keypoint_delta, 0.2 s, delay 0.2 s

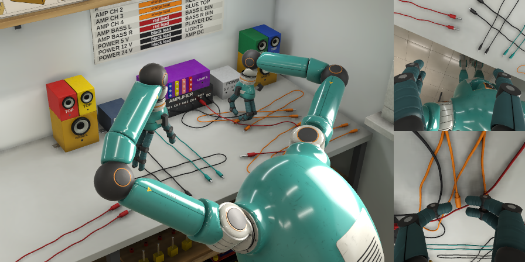R 177 1209 1883, -15 98 -11, 61 1 -79, 21, tips 0 -21 129, 12 18 130, -12 18 130. L -99 974 1338, 0 100 0, 59 0 81, 126, tips 0 75 145, 12 -74 147, -12 -74 147. Base. Camera 1231, 1 56 83, 100 -2 0

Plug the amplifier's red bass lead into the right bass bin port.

R501463500503499496497499503t500501500i500500500m500500500 L500500500
